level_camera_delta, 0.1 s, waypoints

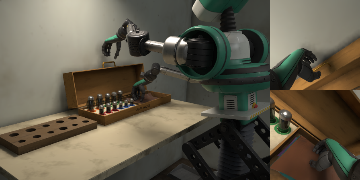R 29 393 1552, 0 100 0, -79 0 62, 29, tips 15 24 124, 21 69 125, 4 69 125, -12 70 122, -28 72 109. L -132 133 1561, -16 98 13, 77 21 -61, 40, tips 15 -19 124, 21 -75 126, 4 -75 125, -12 -75 122, -27 -77 109. Base. Camera 1209, 0 21 98, 100 -2 0

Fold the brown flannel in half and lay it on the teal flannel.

R500503500500500500501t500500500i500500500m500501501r500500500l500500500 L500500499499500500499t500500500l500500500 B500500500
